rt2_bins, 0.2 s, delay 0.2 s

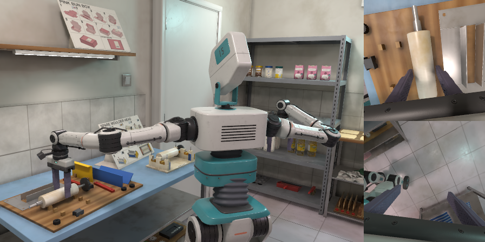R 220 -439 172, 0 0 -100, 0 -100 0, 128. L 186 733 52, 0 0 -100, 76 64 0, 62. Base. Camera -1148 631 635, 93 -32 -19, -32 -95 3

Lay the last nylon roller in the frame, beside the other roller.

0 128 128 128 128 128 128 0 128 128 128 128 128 128 210 128 128 128
